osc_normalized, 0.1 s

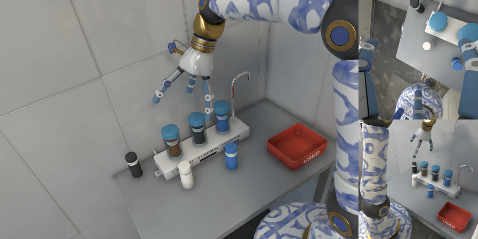R 496 109 329, 9 41 -91, -18 -89 -42, 142, tips 0 -82 147, 71 41 147, -71 41 147. Base. Camera -49 367 756, 72 -30 -63, -50 -85 -15

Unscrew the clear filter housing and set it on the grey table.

[0.000, 0.016, -0.085, -0.025, 0.038, 0.052, -1.00, 0.000, 0.000, 0.000, 0.000, 0.000, 0.000, 0.000, 0.000, 0.000, 0.000, 0.000, 0.000]
